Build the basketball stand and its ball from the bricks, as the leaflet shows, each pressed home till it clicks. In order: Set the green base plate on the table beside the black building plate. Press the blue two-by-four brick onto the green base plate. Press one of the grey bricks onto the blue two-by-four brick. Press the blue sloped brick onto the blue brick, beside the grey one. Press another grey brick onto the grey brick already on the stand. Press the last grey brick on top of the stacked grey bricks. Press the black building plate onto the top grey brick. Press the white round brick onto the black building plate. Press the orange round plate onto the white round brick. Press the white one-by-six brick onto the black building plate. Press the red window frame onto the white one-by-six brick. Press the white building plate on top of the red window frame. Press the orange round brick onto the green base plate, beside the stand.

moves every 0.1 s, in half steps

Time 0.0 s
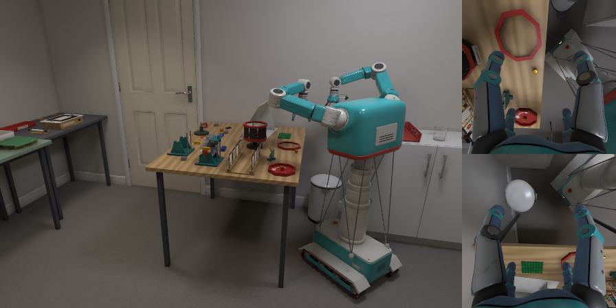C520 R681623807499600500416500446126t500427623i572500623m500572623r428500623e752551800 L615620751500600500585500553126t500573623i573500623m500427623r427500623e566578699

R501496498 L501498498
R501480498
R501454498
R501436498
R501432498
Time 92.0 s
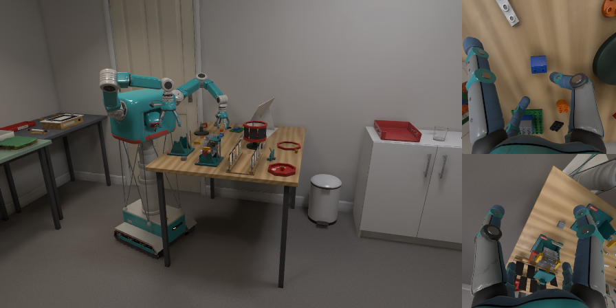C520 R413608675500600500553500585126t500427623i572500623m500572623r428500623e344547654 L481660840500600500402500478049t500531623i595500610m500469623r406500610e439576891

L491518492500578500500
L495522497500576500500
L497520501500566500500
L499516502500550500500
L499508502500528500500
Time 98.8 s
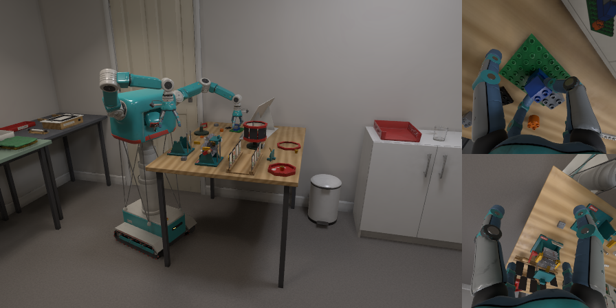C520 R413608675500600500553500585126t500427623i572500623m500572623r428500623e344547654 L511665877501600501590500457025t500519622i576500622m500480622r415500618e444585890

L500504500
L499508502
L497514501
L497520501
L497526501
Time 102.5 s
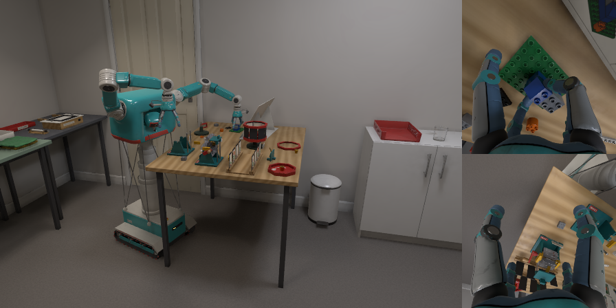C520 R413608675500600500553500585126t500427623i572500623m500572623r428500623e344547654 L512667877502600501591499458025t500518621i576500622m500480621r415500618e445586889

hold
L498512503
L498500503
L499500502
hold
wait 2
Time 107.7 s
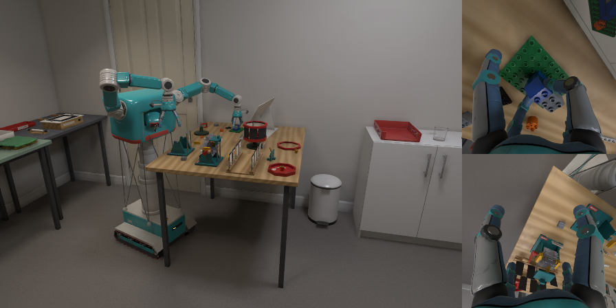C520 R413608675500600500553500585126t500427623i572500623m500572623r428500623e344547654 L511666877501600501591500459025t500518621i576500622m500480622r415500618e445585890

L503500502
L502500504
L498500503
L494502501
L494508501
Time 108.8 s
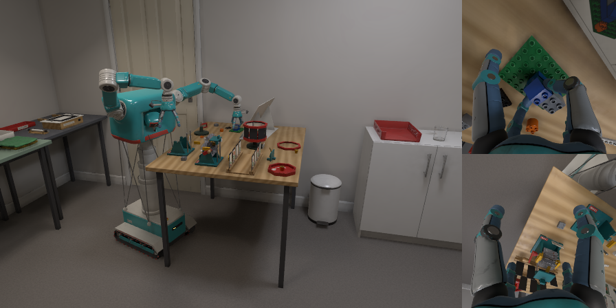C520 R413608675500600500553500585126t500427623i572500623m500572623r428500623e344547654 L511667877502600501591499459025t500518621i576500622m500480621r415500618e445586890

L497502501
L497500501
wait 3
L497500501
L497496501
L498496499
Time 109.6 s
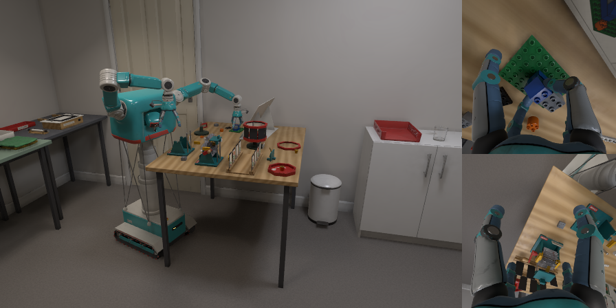C520 R413608675500600500553500585126t500427623i572500623m500572623r428500623e344547654 L511666877501600501591500458025t500518621i576500622m500480621r415500618e445585890

L498494499
L498496499
L498500499
L500502500
L499502502
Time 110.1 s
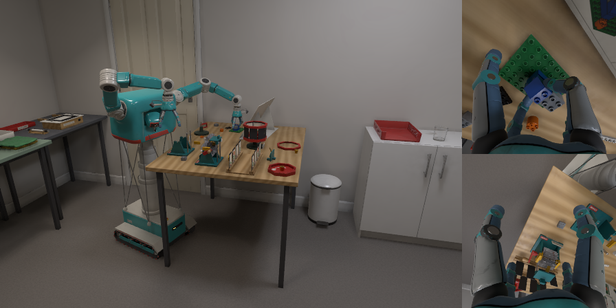C520 R413608675500600500553500585126t500427623i572500623m500572623r428500623e344547654 L511666877501600501591500458025t500518621i576500622m500480622r415500618e445585890

L501502503
L501502506
L499502504
L496502502
L494502501
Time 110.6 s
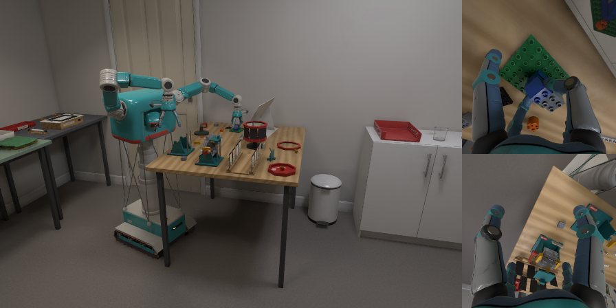C520 R413608675500600500553500585126t500427623i572500623m500572623r428500623e344547654 L511666877501600501591500458025t500518621i576500622m500480621r415500618e444585890

L494502498
L495502497
L498502496
L501502496
L503502495
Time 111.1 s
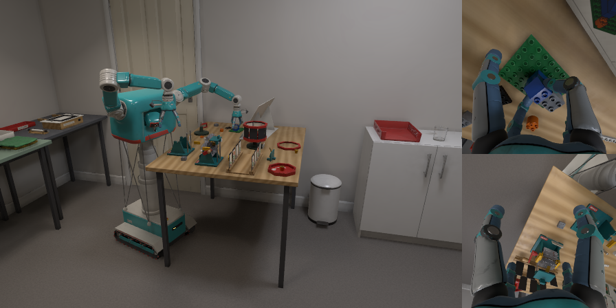C520 R413608675500600500553500585126t500427623i572500623m500572623r428500623e344547654 L511666877501600501591500458025t500518621i576500622m500480622r415500618e444585890

L504502498
L504502501
L503502502
L501502506
L498502503
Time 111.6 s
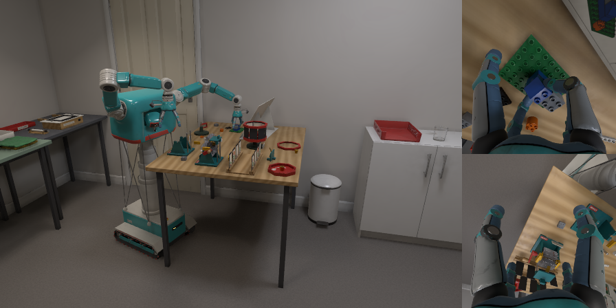C520 R413608675500600500553500585126t500427623i572500623m500572623r428500623e344547654 L511666877501600501591500458025t500518621i576500622m500480622r415500618e445586890

L496504502
L494510501
L496520502
L496528502
L496534502
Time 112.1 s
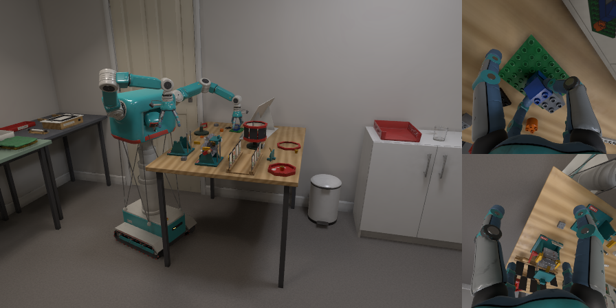C520 R413608675500600500553500585126t500427623i572500623m500572623r428500623e344547654 L511667877502600501591499459025t500518621i576500622m500480621r415500618e445586890

L496534502
L494530501
L494516501
L494504501
L496502502
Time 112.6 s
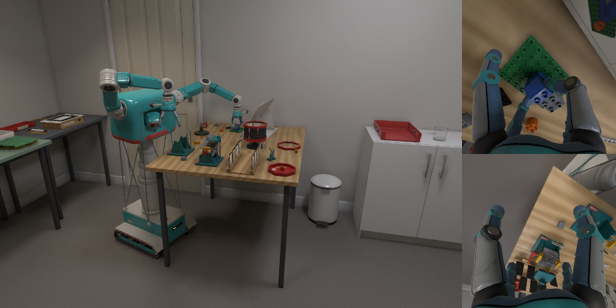C520 R413608675500600500553500585126t500427623i572500623m500572623r428500623e345547654 L511666877501600501591499458025t500518621i576500622m500480621r415500618e445586890

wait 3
L496502502
L497498501
L498496499
L499494497
L501496498
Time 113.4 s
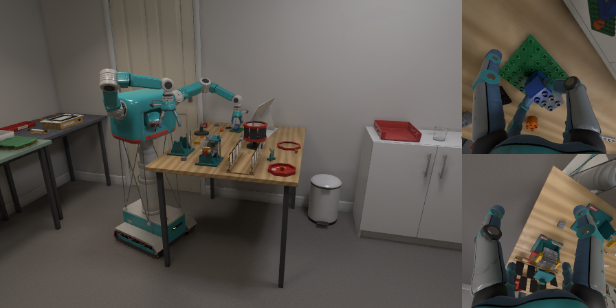C520 R413608675500600500553500585126t500427623i572500623m500572623r428500623e344547654 L511666877501600501591500458025t500518621i576500622m500480622r415500618e445585890

L500500500
L500502500
L497504501
L497508501
L499516502
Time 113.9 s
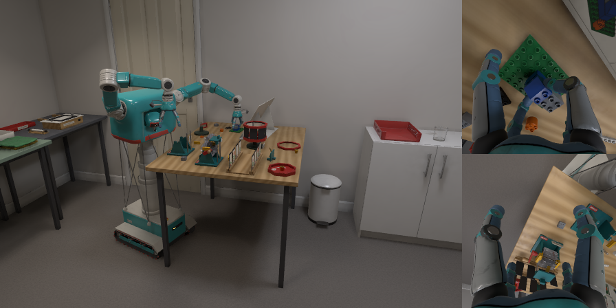C520 R413608675500600500553500585126t500427623i572500623m500572623r428500623e344547654 L511667877501600501591500458025t500518621i576500622m500480621r415500618e445586890

L499522502500500500500
L497526501
L497528501
L499524502
L499514502
L497502501
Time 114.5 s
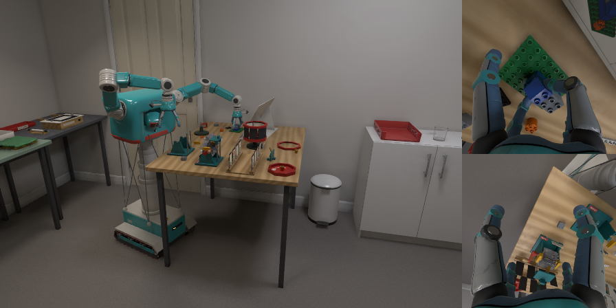C520 R413608675500600500553500585126t500427623i572500623m500572623r428500623e344547654 L511667877502600502591499459025t500518621i576500622m500480621r415500618e445586890

L497502501
hold
hold
L500504500
hold
hold
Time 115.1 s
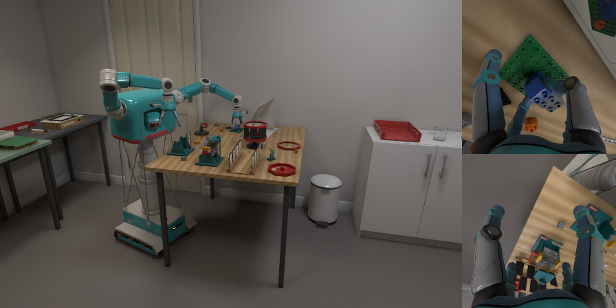C520 R413608675500600500553500585126t500427623i572500623m500572623r428500623e344547654 L511667877501600501591500458025t500518621i576500622m500480621r415500618e445586890

L500508500
L500516500
L499522502
L499526502
L497524501
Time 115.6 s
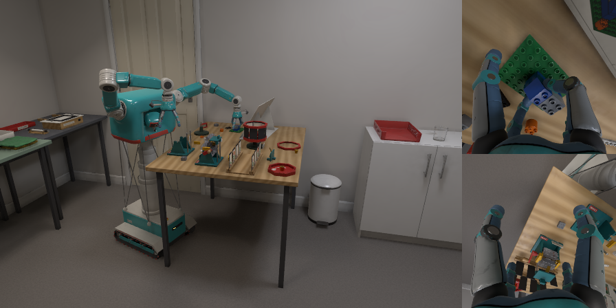C520 R413608675500600500553500585126t500427623i572500623m500572623r428500623e344547654 L511668877502600501591499459025t500518621i576500622m500480621r415500618e445586890

L499522502
L499508502
L497496501
L499494502
hold
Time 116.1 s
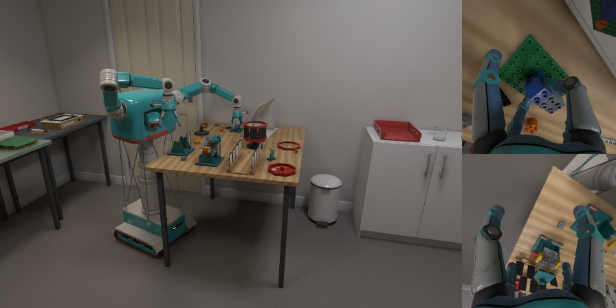C520 R413608675500600500553500585126t500427623i572500623m500572623r428500623e344547654 L511667877501600501591500458025t500518621i576500622m500480622r415500618e445586890

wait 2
Lt500483491m500526485
Lt500494497m500510496
Lt500501500m500499500
Lt500502500m500498500
Lt500503500m500497500
Lt500503500m500496500
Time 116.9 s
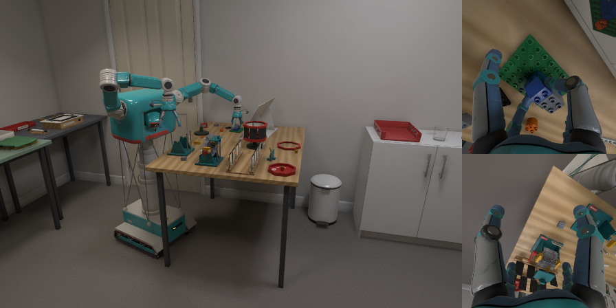C520 R413608675500600500553500585126t500427623i572500623m500572623r428500623e344547654 L511667877501600501591500458031t500521622i576500622m500477622r415500618e445586890

Lt500506501i510500495m500495501r495500496
Lt500506501i513500493m500495501r494500496
Lt500505501i516500490r494500495
L498498499i511500492r492500494
L498494499i508500493r494500495
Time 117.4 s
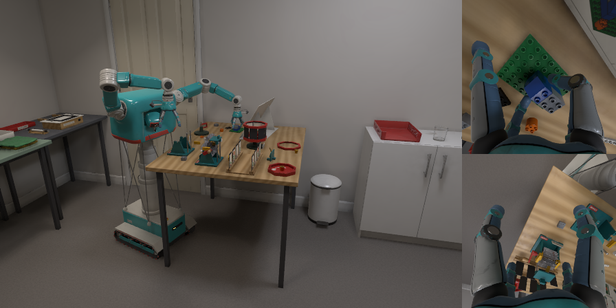C520 R413608675500600500553500585126t500427623i572500623m500572623r428500623e344547654 L511667877501600501591500458043t500528623i591500613m500472623r409500613e445586890

L500478500t500501500i503500497m500499500r495500496
L500462500i503500497
L497454501i504500496
L497456501r499500499
L500472500
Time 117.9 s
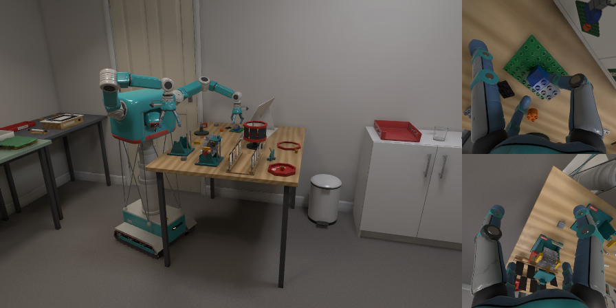C520 R413608675500600500553500585126t500427623i572500623m500572623r428500623e344547654 L511659877501600501591500458044t500529623i592500613m500471623r404500609e443582890

L500488500
hold
L499498502
Li503500497
Lt500507503i501500500m500494502r503500503
Lt500521505i493500505m500480504r511500508
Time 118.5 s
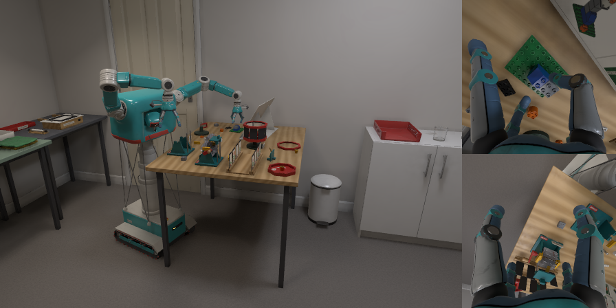C520 R413608675500600500553500585126t500427623i572500623m500572623r428500623e344547654 L511657877501600501591500458050t500532624i592500612m500469624r404500609e443582890

Lt500534503i486500509m500467503r519500513
Lt500534499i482500510m500464499r521500512
Lt500526496m500472496r515500508
Lt500514496
hold
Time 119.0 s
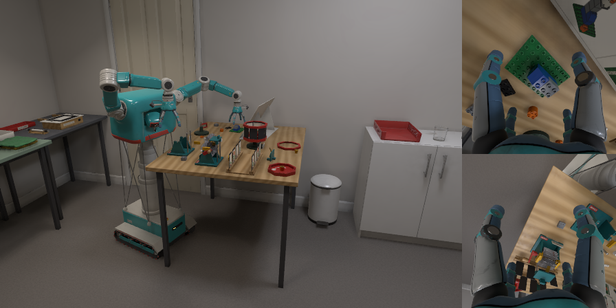C520 R413608675500600500553500585126t500427623i572500623m500572623r428500623e344547654 L511657877501600501591500458126t500572624i574500623m500429624r426500623e443582890

hold
L487492508500502500500t500496499i495500500m500503499r505500500
L475488520500504500500t500488500i487500500m500512500r513500500
L465484527500506500500t500488500
L460482531500506500500t500489500i489500500m500511500r512500500
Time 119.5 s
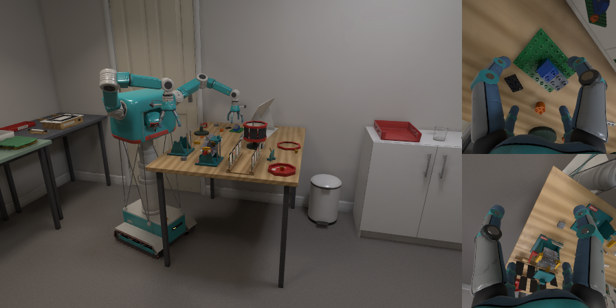C520 R413608675500600500553500585126t500427623i572500623m500572623r428500623e344547654 L506655881501600502589500455110t500562623i561500623m500439624r438500623e439577891

L458482535500506500500t500493500i489500500m500511500r512500500
L455482535500508500500t500495500i488500500m500511500r512500500
L454484537500508500500t500496500i489500500m500511500r512500500
L454486537499508502500t500495500i489500500m500511500r512500500e463470505
L454490537499508502500t500493500i488500500m500511500r512500500
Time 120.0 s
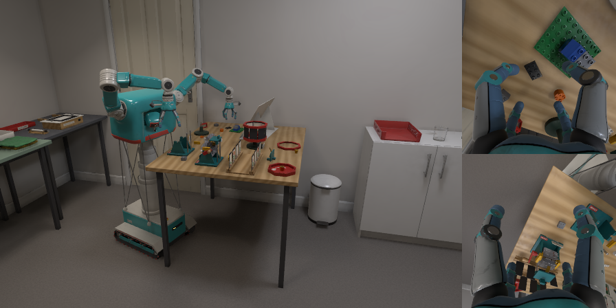C520 R413608675500600500553500585126t500427623i572500623m500572623r428500623e344547654 L494652891501600501586500449086t500553623i546500623m500454623r455500623e429566893

L454494537500508500500t500492500i488500500m500512500r512500500
L447498541500508500500t500491500i488500500m500512500r512500500
L443502544500508500500t500491500i495500500m500507500r505500500
L445508543499508502500t500491500i495500500m500506500r505500500
L452512540499508502500t500488500i496500500m500504500
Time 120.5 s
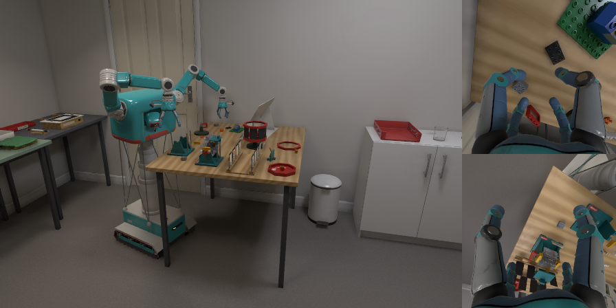C520 R413608675500600500553500585126t500427623i572500623m500572623r428500623e344547654 L479653902500600501582500443061t500540624i535500623m500466624r466500623e420559893

L457514536500508500500t500497499i492500498m500507498r507500498
L455514535500508500500t500489497i480500494m500519494r519500494
L455516535500508500500t500497499i497500499m500503499r503500499
L459520533500506500500t500488498i489500497m500511497r510500497
L466526526500506500500t500500501i510500503m500491503r490500503
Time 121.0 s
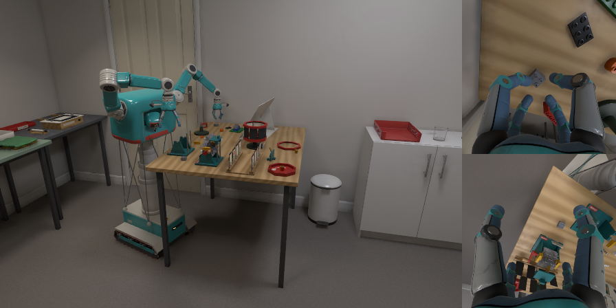C520 R413608675500600500553500585126t500427623i572500623m500572623r428500623e344547654 L468658911501600500578500437037t500528622i522500621m500477621r477500620e416558893

L475532520499508502500m500492502
L482534512499506502500
L489530510500504500500
L495516504
hold
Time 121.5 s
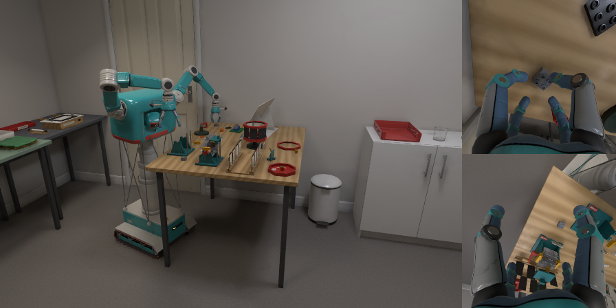C520 R413608675500600500553500585126t500427623i572500623m500572623r428500623e344547654 L465666914500600500575500434049t500531623i532500623m500469623r468500623e417560894

hold
hold
L502502494500494500500
L505506489500488500500
L504516491500490500500
L501524496
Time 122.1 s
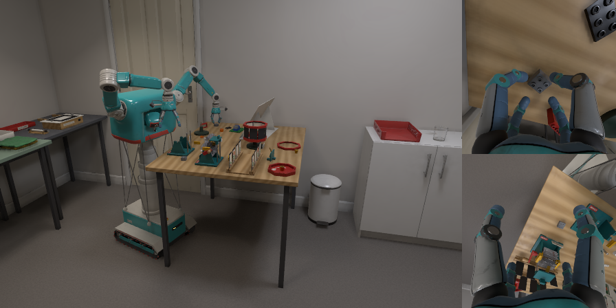C520 R413608675500600500553500585126t500427623i572500623m500572623r428500623e344547654 L466668912500600500579500439049t500531623i532500623m500469623r468500623e419561894

L500526500
L499518502
L499508502
L499502502
hold
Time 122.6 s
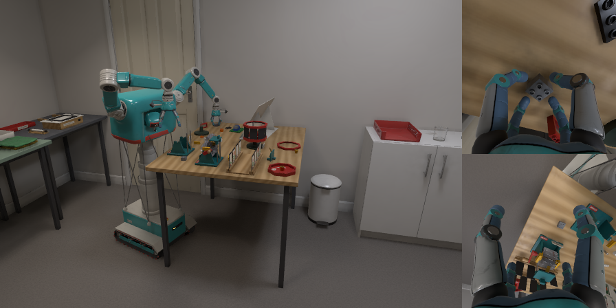C520 R413608675500600500553500585126t500427623i572500623m500572623r428500623e344547654 L466672912500600500579500439049t500531623i532500623m500469623r468500623e421564895

hold
Lt500497500i496500500m500504500r504500500
L500498500t500489500i488500500m500511500r512500500
L500500500i488500500m500511500
hold
Lt500494498i489500496m500510496r510500496
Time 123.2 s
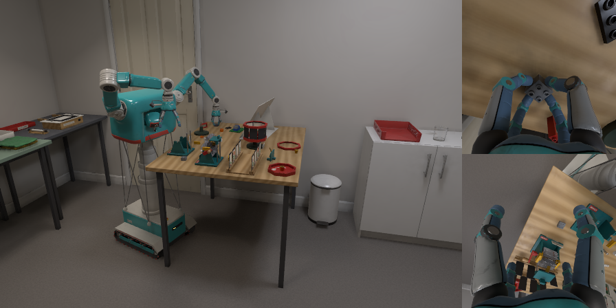C520 R413608675500600500553500585126t500427623i572500623m500572623r428500623e344547654 L466673912500600500579500439030t500521623i522500623m500478623r478500623e422564895

Lt500486493i478500488m500522489r522500489
Lt500478487i468500478m500532479r532500479
Lt500477486i467500478m500532479r533500478
L502496497i468500479
L519488479500496500500t500478487
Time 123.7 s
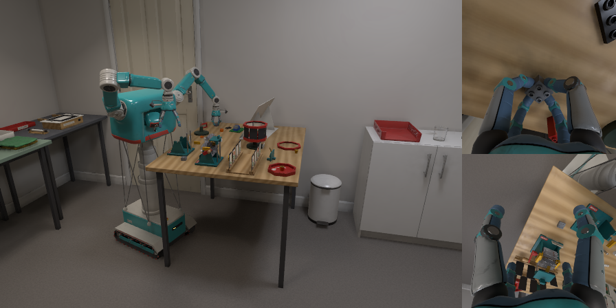C520 R413608675500600500553500585126t500427623i572500623m500572623r428500623e344547654 L466673912500600500579500439025t500519622i519500622m500480622r480500622e422564895

L541478460500494500500i469500479
L560468441500492500500
L573462428500490500500e516510498
L578460422500490500500
L580458421500488500500
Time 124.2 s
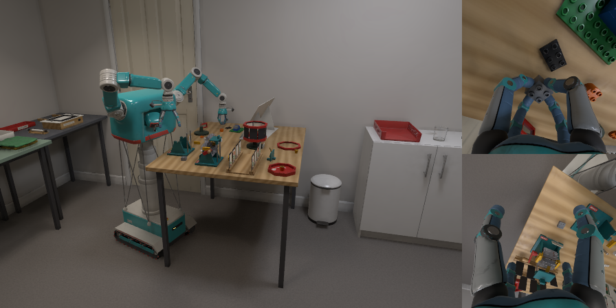C520 R413608675500600500553500585126t500427623i572500623m500572623r428500623e344547654 L482664895500600500584500445025t500519622i519500622m500480622r480500622e426565894

L579460423500488500500
L579460423498488499500
L578460422498490499500
L573466426500490500500
L552496446500490500500
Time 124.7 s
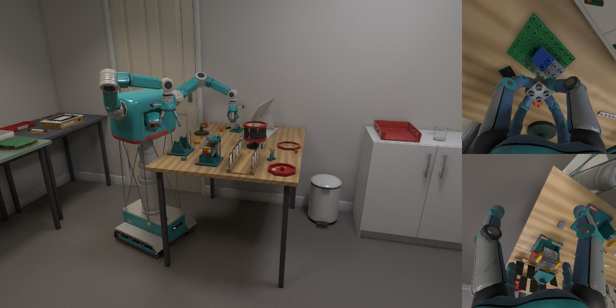C520 R413608675500600500553500585126t500427623i572500623m500572623r428500623e344547654 L504654874500600500589500454025t500519622i519500622m500480622r480500622e438576892

L529526471501492498500
L511524490501496498500
hold
hold
hold
hold
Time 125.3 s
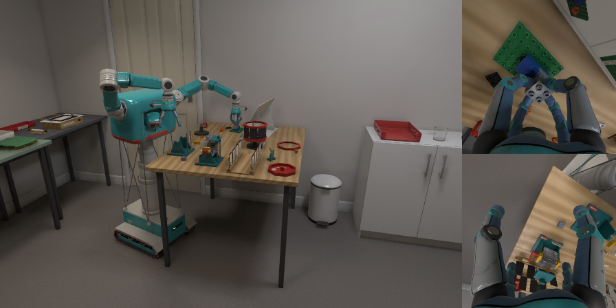C520 R413608675500600500553500585126t500427623i572500623m500572623r428500623e344547654 L508658870500600501591500458025t500519622i519500622m500480622r480500622e442581890

L500504500
L500510500
L500510500
L499504502
L499502502
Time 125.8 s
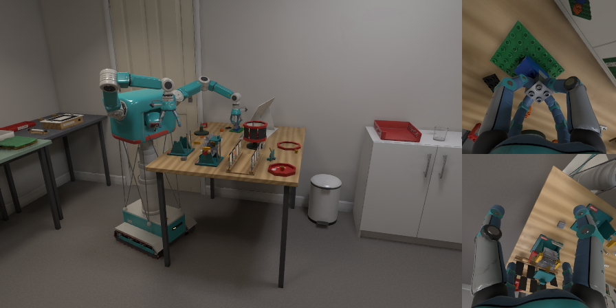C520 R413608675500600500553500585126t500427623i572500623m500572623r428500623e344547654 L508660870500600501591500458025t500519622i519500622m500480622r480500622e443582890

L499504502
L498510499
L498516499
L498524499
L498532499
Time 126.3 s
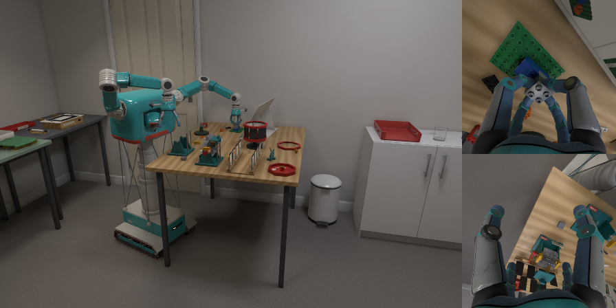C520 R413608675500600500553500585126t500427623i572500623m500572623r428500623e344547654 L508661870501600501591499458025t500519621i519500622m500480621r481500621e443582890

hold
L498528499501500503500
L498516499
L498504499
L498502499
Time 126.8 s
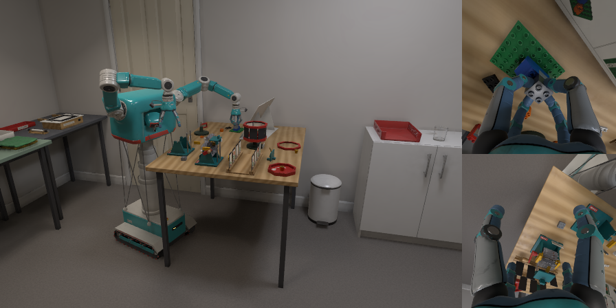C520 R413608675500600500553500585126t500427623i572500623m500572623r428500623e344547654 L508661870501600501591500458025t500519621i519500622m500480621r481500621e443582890

L498502499
hold
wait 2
L498500499500498500500
hold
L497500501
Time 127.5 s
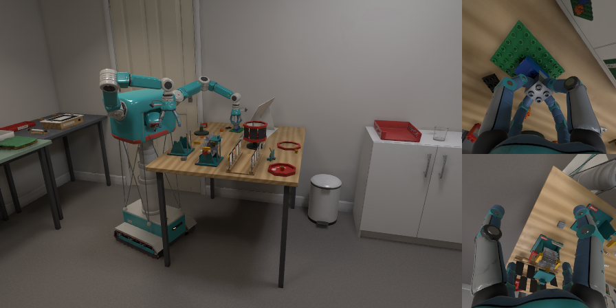C520 R413608675500600500553500585126t500427623i572500623m500572623r428500623e344547654 L508661870501600501591500459025t500519621i519500622m500481621r481500622e443582890

L497500498
hold
L499500497
L501500498
L503500499
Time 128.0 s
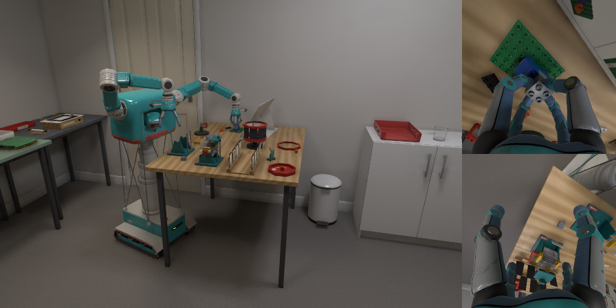C520 R413608675500600500553500585126t500427623i572500623m500572623r428500623e344547654 L508661870500600501591500459025t500519621i519500622m500480621r481500622e443582890

L503500502
L501500503
L498500503
hold
L497500501
L497508501
L497516501
